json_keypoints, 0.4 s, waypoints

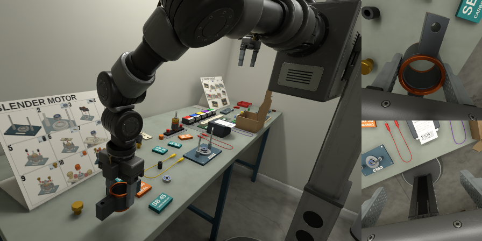R 375 -92 430, 0 0 -100, 0 -100 0, 110. L 240 668 74, 0 0 -100, -95 -30 0, 58. Base. Camera -152 878 447, 66 -68 -32, -68 -72 11
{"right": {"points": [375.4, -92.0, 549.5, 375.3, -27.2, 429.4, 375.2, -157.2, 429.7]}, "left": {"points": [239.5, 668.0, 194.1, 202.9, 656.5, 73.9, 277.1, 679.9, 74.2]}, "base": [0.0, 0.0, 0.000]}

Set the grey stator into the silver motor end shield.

{"right": {"points": [375.6, -93.9, 549.2, 375.6, -28.9, 429.2, 375.5, -158.9, 429.2]}, "left": {"points": [275.0, 519.9, 246.8, 242.3, 510.3, 126.9, 307.6, 528.7, 126.8]}, "base": [0.0, 0.0, -0.001]}
